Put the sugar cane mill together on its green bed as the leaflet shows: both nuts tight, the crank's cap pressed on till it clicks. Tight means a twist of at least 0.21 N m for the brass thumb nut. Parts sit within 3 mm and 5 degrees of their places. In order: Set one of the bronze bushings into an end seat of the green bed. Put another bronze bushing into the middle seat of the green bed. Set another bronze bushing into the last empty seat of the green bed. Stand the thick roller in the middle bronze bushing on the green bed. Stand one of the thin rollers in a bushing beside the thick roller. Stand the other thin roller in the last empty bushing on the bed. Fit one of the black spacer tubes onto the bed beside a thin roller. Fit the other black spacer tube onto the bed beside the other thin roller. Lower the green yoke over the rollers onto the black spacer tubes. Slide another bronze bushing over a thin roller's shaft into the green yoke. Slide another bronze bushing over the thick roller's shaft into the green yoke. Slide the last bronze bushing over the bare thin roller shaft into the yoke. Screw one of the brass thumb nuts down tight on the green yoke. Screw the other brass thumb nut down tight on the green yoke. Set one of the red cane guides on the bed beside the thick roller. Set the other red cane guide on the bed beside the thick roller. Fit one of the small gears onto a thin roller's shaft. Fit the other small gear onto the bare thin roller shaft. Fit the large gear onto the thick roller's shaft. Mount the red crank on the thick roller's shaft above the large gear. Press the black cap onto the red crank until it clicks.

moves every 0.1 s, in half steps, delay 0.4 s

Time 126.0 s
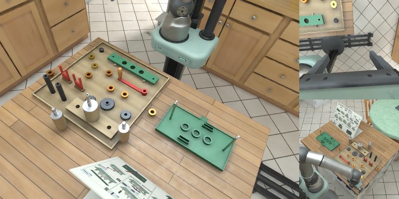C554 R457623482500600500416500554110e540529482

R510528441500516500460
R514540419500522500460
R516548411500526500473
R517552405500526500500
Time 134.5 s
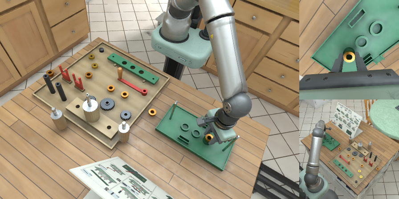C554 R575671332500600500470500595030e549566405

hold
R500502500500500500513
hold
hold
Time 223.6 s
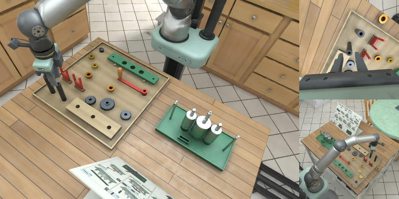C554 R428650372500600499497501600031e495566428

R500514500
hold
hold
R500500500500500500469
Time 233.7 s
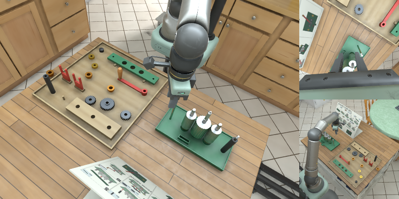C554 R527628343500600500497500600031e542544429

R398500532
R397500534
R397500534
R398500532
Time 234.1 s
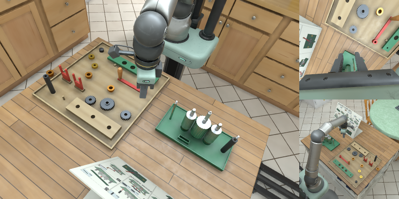C554 R505628351500600500497500600031e534543432

R398500532
R398500532
R399502535
R400504533
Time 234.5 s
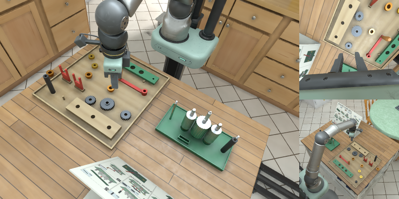C554 R482628358500600500497500600031e526545433

R400510533
R402524533
R404536532
R406542530
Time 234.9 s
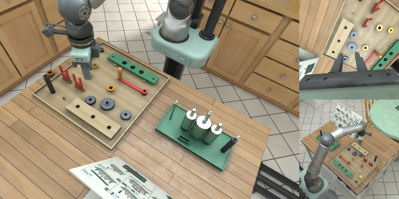C554 R459628366500600500497500600031e516549433

R409544529
R415544528
R423544525
R447542518
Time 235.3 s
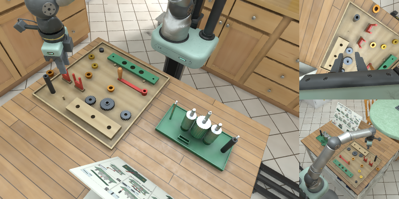C554 R437633373500600500497500600031e504556432

R472538509
R489522504
R496506501
hold
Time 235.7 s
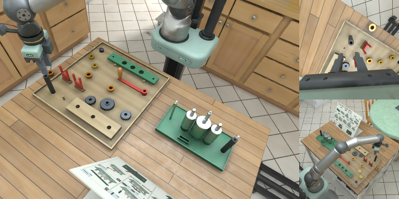C554 R418642379500600500497500600031e491568431

hold
R502526500
R502552500
R500560498
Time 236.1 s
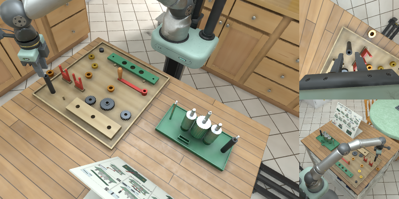C554 R414648381500600500497500600031e488571431

R500550500
R500538500
R500528500
R500514500
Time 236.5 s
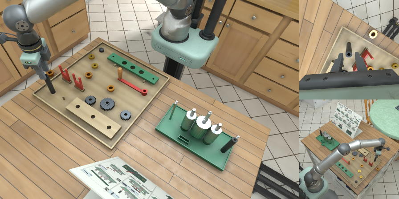C554 R415653381500600500497500600031e487573430

hold
hold
R500500500500500500469
hold
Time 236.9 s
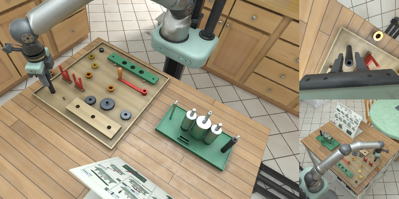C554 R415662381500600500497500600031e486576429

hold
hold
hold
hold
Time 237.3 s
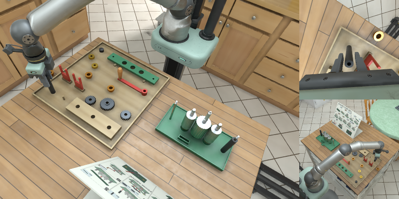C554 R415663381500600500497500600019e486576429

R502470498
R509440498
R530420494
R553418488
R562416486
R566420489
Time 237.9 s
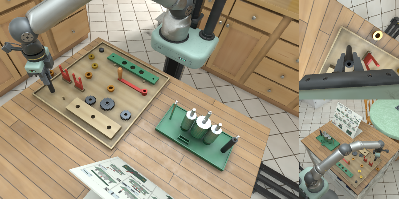C554 R415659381500600500497500600019e486575429

R568422487
R570424486
R577438483
R587456481
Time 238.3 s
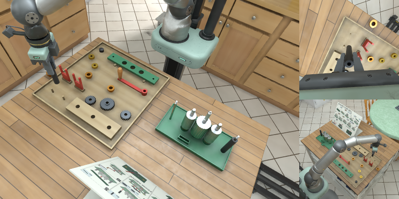C554 R426641378500600500497500600019e495563431

R596476481
R600490479
R600498479
R602500480
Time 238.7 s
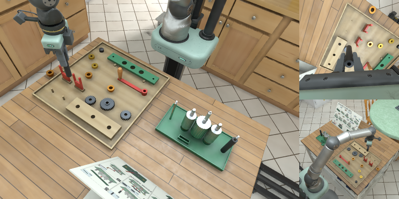C554 R443626375500600500497500600019e507552434

R602500480
R602498480
R602498478
R600498477
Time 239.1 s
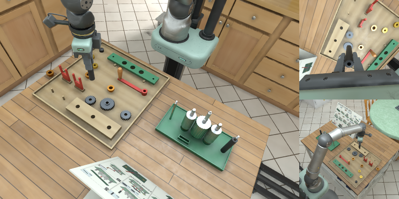C554 R465624370500600500497500600019e520544437

R600500479
R602500480
R602498480
R602498478
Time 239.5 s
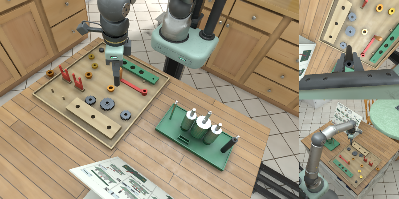C554 R488624365500600500497500600019e530540440

R602500480
R600500479
R594498480
R585500482
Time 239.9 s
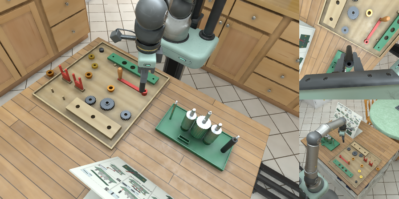C554 R510624361500600500497500600019e537538442

R564506486
R543512490
R519508496
R506502499
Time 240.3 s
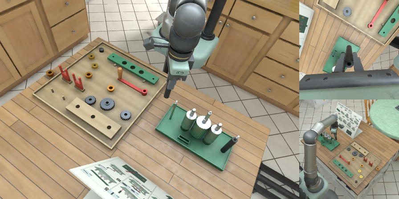C554 R532625356500600500497500600019e544537441

hold
hold
R500502502
R498504502
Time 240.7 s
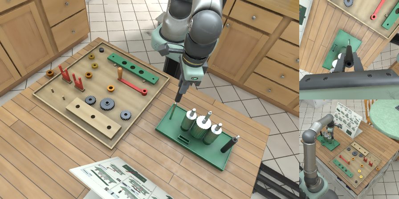C554 R540626354500600500497500600019e546538440

R498506502
R500508502
R500508500
R500508500
R500510500
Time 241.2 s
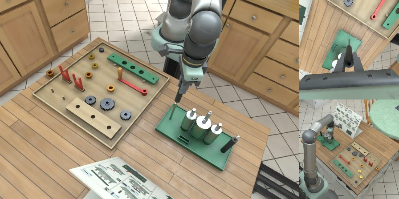C554 R539627355500600500497500600019e546538440

R500508500
R500506500
hold
hold
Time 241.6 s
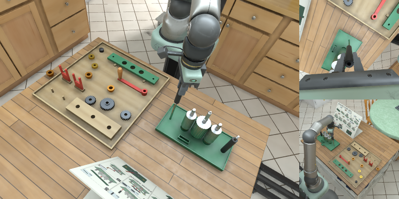C554 R539629355500600500497500600019e546538439

hold
R500520500
R500544500
R500554500
R500554502
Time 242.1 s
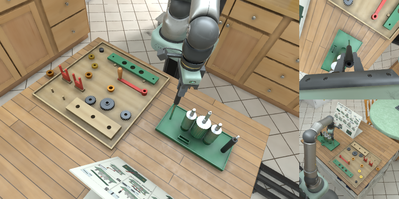C554 R539631355500600500497500600019e546539438

R500552500
R500552500
R500552500
R502550502
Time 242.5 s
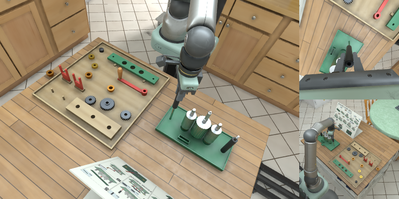C554 R539637355500600500497500600019e546540436

R500546500
R500538500
R500528500
R500516502
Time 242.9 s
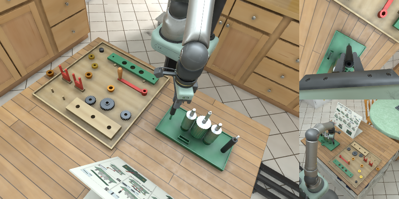C554 R539651355500600500497500600019e546543431

R500508500
R500502500
hold
hold
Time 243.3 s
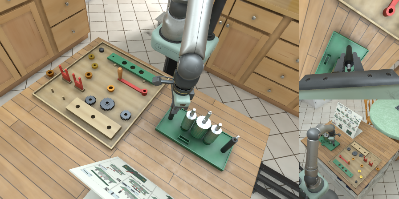C554 R539659355500600500497500600019e545546426

R500500500500500500538
hold
hold
hold
hold
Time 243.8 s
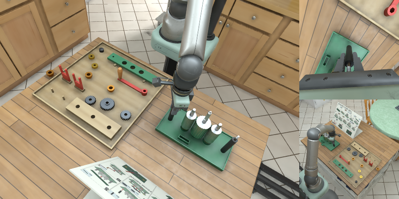C554 R539660355500600500497500600019e545546426

hold
R500472502
R497438505
R491416513500504500500
R485410524500508500500
R470430547500512500500
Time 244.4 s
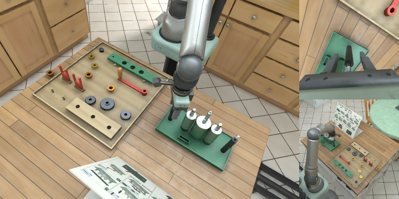C554 R539660355500600500497500600057e545546426

R455458571502518500500
R447488583502522500500
R446510587500522500500
R446528585500522500500
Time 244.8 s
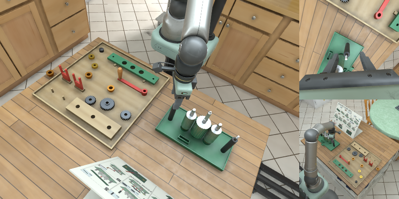C554 R538644358500600500500500600057e546540436

R447538581500520500500
R447542579502520500500
R449544580502520500500
R449544582500520500500
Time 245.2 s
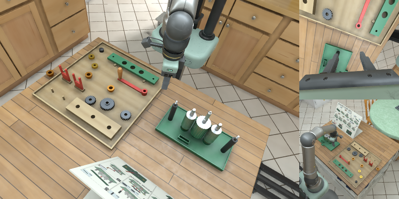C554 R527640375500600500515500599057e544534450

R449542582500522500500
R447542581500522500500
R447544579500520500500
R452542576502520500500
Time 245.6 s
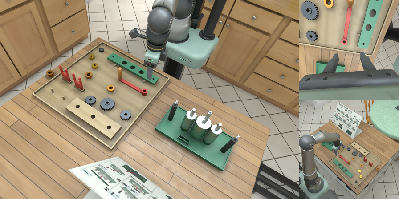C554 R515649393500600500530500595057e542532457

R458542565502518500500
R472540545500512500500
R485536525
R494522511502502502500
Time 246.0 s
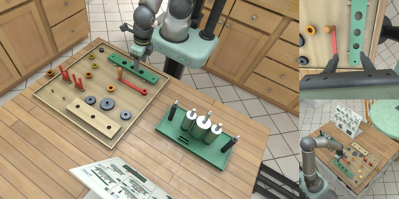C554 R504659411500600500545500589057e539531459

hold
R500500500500500500500
hold
hold
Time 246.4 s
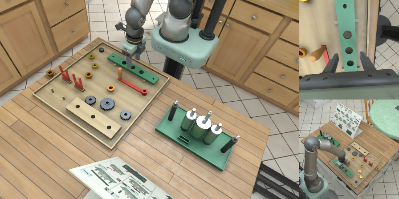C554 R497667422501600500553500585057e533533456

R500520498
R498540498
R498540498
R500526500
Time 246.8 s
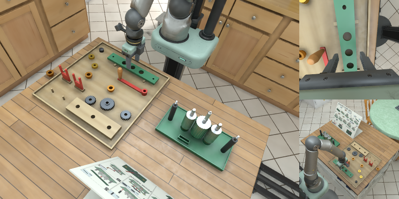C554 R497668422500600500554500584057e533533455

R502512500
hold
hold
hold
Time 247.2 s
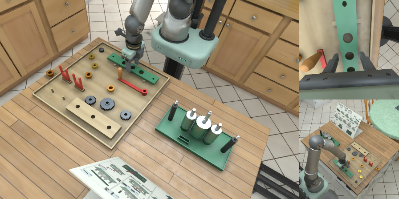C554 R497675421500600500554500584057e529536449

R500500500500500500460
R500500500500500500460
R500500500500500500460
R498500500500500500490
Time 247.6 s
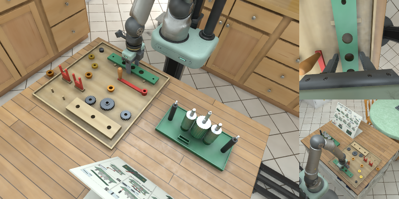C554 R497676421500600500554500584057e528537448

R498500500500500500490
R498500500500500500490
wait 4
R506474493
R511446484
R525424468
R538412455
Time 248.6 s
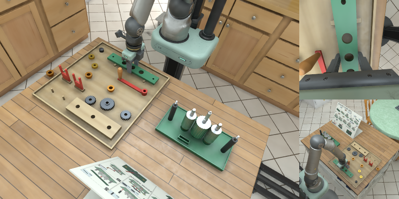C554 R497676422500600500554500584046e528537448

R544410446
R544416446
R544420444
R544418444
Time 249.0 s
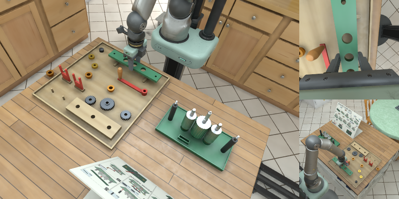C554 R500667418500600501554499584046e535533454

R546418446
R544420444
R549430438
R554444433
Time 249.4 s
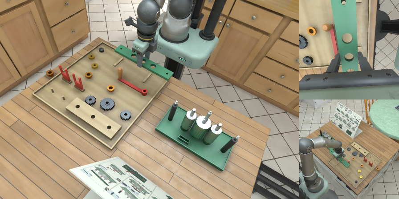C554 R509649406500600501554499584046e543530465

R560468426
R565486421
R567496420
R565496419
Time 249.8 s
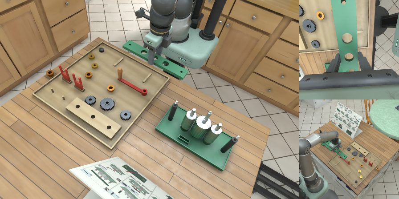C554 R520633394500600501554499584046e545529468

R565496419
R565494421
R567494422
R565494421
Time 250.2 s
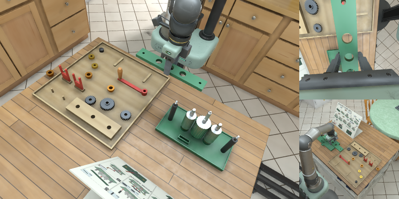C554 R534629377500600501554499584046e547531457

R562496425
R559496430
R549502440e511532447
R540510451
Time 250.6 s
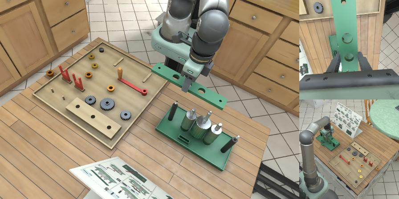C554 R546629361500600501554499584046e550537442

R523522468
R513532486
R503534496
R500530500
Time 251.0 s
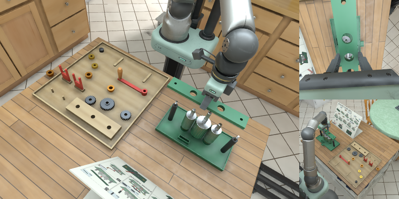C554 R561630343500600501554499584046e554544429

R500522502
R500516502
R500508502
hold
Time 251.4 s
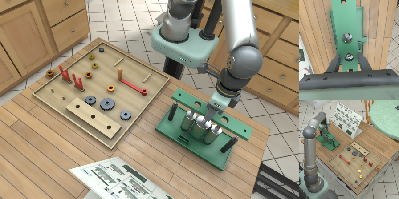C554 R565638339500600500554500584046e556548423

hold
hold
hold
hold
